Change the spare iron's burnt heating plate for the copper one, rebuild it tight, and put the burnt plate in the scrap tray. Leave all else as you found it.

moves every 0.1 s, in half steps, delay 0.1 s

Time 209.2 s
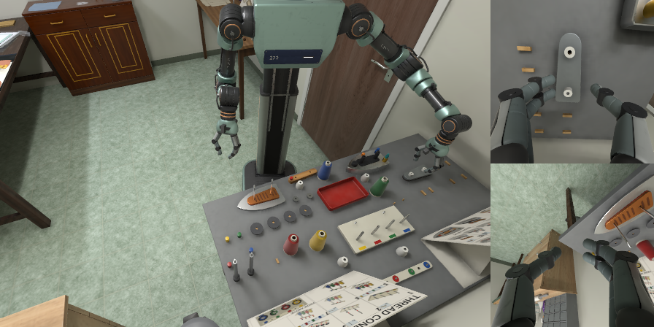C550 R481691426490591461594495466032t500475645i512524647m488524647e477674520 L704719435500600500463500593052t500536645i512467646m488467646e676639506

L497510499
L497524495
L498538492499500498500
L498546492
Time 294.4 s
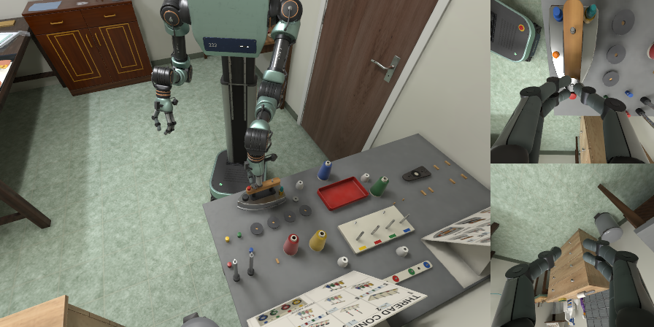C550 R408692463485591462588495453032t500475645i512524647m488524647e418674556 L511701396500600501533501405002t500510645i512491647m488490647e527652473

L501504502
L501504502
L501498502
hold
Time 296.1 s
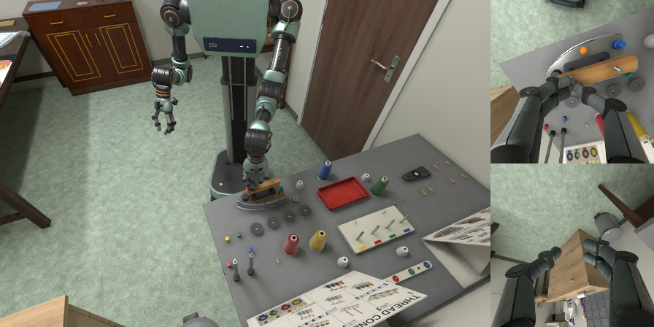C550 R408692463485591462588495453032t500475645i512524647m488524647e418674556 L511702396500600501599500511003t500511645i512490647m488490647e527652473

L501498502499390498500
L499498503500392500500
L501498502500390500500
L501498502500390500500
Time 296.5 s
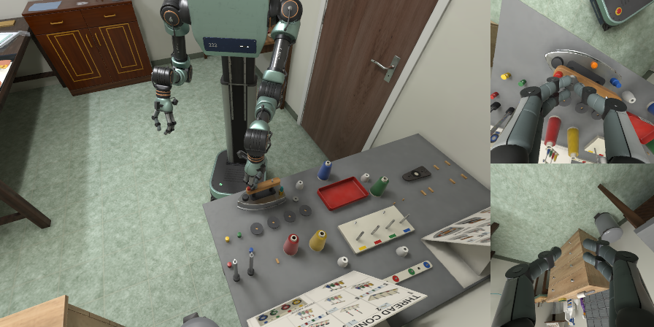C550 R408692463485591462588495453032t500475645i512524647m488524647e418674556 L511702396500600501560499580003t500511645i512491647m488490647e527652473

L501500502499398498500
L501504502499436498500i500499500
L501508502500484500500
L502508503501540502500
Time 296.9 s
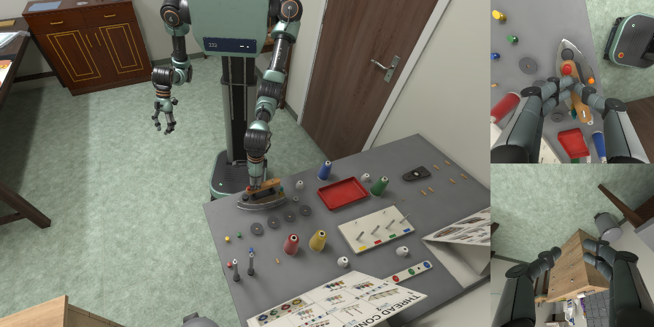C550 R408691463485591462588495453032t500475645i512524647m488524647e418674556 L511702396501600501496499600003t500511645i512492646m488490646e527651473

L502508503501584502500t500499500
L501508502500604500500t500500501
L502508503500608500500i500498501
L502508503500610500500
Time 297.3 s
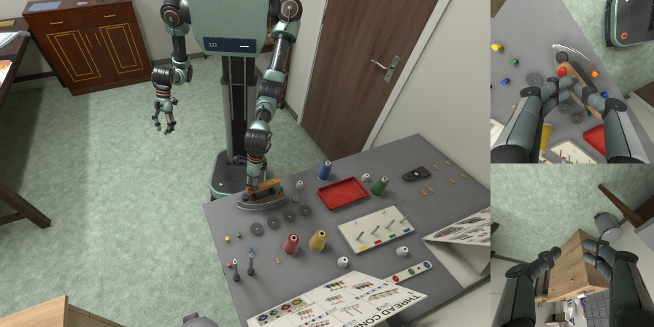C550 R408692463485591462588495453032t500475645i512524647m488524647e418674556 L511702396500600500551500586003t500511645i512491646m488491646e527651473

L502510503501610502500t500500501
L501510502501608502500
L502510503500610500500
L502510503500606500500i500498500
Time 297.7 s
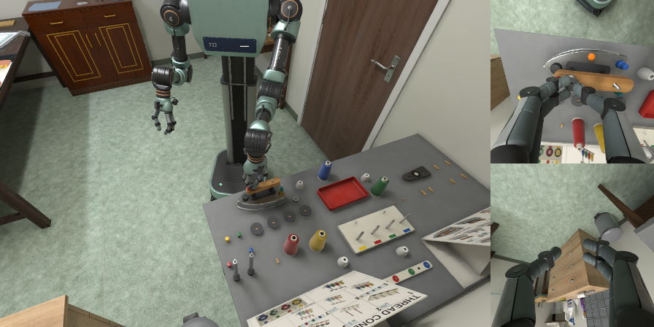C550 R408691464485591462588495453032t500475645i512524647m488524647e418674556 L511702396500600500597500523002t500510645i512490647m488490646e527652473

L502510503502606499500
L502510503503610501500t500502500
L500510504501610502500t500503501
L500510504501610502500
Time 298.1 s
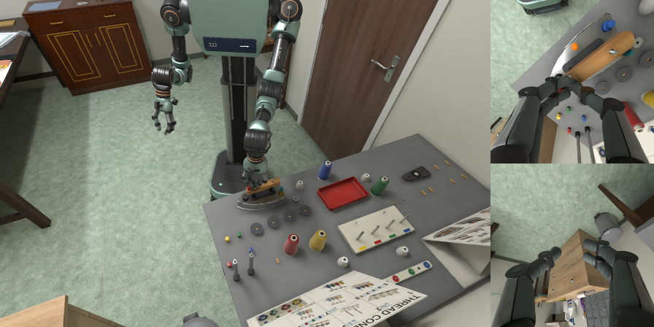C550 R408692463485591462588495453032t500475645i512524647m488524647e418674556 L511702395500600500590500457002t500509645i512489646m488491646e527651473

L500508504500608500500i500500501
L503508505500608500500t500503502
L503508505503602501500
L502510503503566501500t500504502i500500501
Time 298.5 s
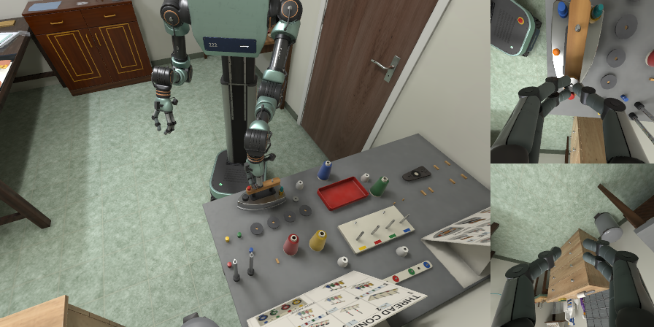C550 R408692463485591462588495453032t500475645i512524647m488524647e418674556 L511702395500600500533500405002t500510645i512490646m488491646e527652473

hold
L500510504500508500500t500504501
hold
Lt500504501
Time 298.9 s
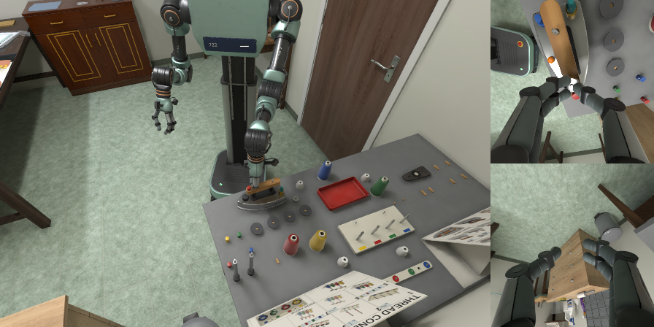C550 R408691464485591462588495453032t500475645i512524647m488524647e418674556 L511702396500600500504500400002t500510645i512490647m488491646e527651473

L502508503
L502502503
L501496502500494500500
L501494502500454500500
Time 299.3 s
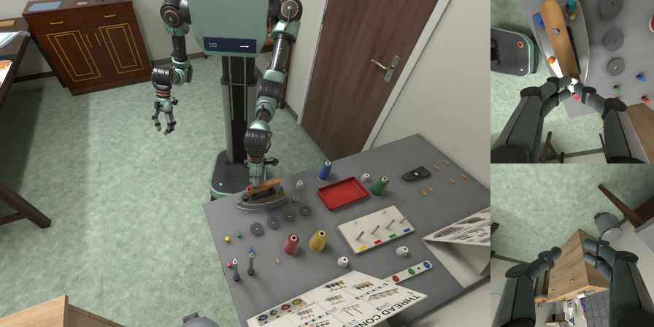C550 R408692463485591462588495453032t500475645i512524647m488524647e418674556 L511702396500600500505500400004t500511646i512491647m488491646e527652473

L502494503500410500500t500499500
L502496503500392500500
L502498503500384500500t500497499i500500499
L501498502500386500500
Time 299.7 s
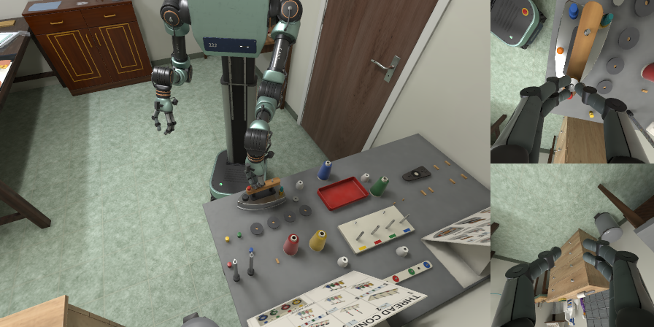C550 R408691463485591462588495453032t500475645i512524647m488524647e418674556 L511701396500600500564500423004t500512646i512490647m488491646e527652473

L501498502500386500500
L500498500500386500500
L501498502500386500500
L501498502500386500500
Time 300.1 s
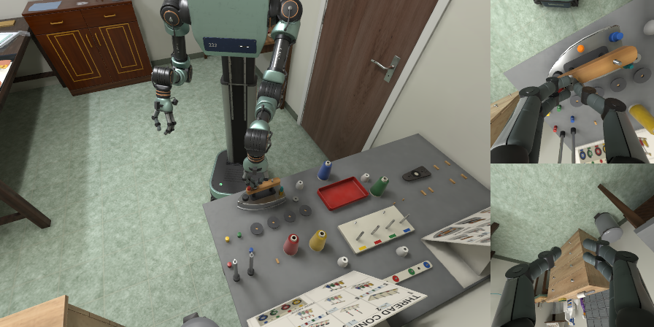C550 R408692463485591462588495453032t500475645i512524647m488524647e418674556 L511701396500600501600500509003t500511645i512490646m488491646e527652473

L500498504500388500500
L501498502500384500500
L501500502500386500500
L501498502499386498500
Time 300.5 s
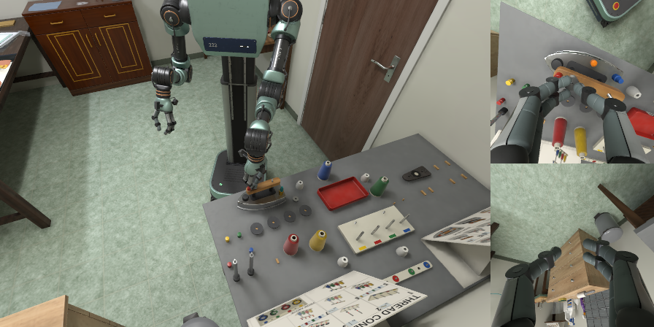C550 R408691463485591462588495453032t500475645i512524647m488524647e418674556 L511701396500600501567500574003t500511645i512490646m488491646e527652473

L502498503499386498500
L499498503500386500500
L501498502500384500500
L501498502500388500500
